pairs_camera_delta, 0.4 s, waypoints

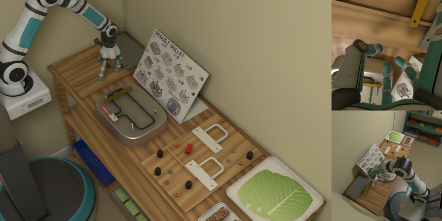R -288 -230 2119, -5 66 75, 100 7 0, 36, tips 0 -26 147, 112 -36 130, 16 21 146, -15 21 147, -111 -36 130. Base. Camera 1556, 4 -66 -75

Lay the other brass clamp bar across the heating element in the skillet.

position x=-30 y=-65 z=+78 rotation rx=+1.4 ry=-20.1 rz=-23.9 grip=+1 thumb thumb_x=+0 thumb_y=+0 thumb_z=+0 index index_x=+0 index_y=+0 index_z=+0 middle middle_x=+0 middle_y=+0 middle_z=+0 ring ring_x=+0 ring_y=+0 ring_z=+0 little little_x=-1 little_y=+0 little_z=+0 | base forward=+0 left=+0 turn_left=+0.0
